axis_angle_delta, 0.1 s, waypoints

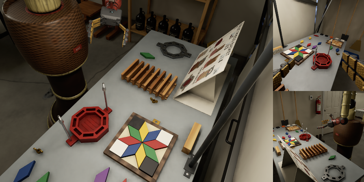R 453 -41 248, 46 -83 -31, -84 -52 17, 132. Base. Camera 908 -549 719, -33 57 -75, 84 53 3

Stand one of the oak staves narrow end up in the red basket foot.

position: 1.1 4.1 -1.6; rotation: 0.51 -0.74 -0.44 29.2; gripper: 8.7
base: 0.0 0.1 0.0
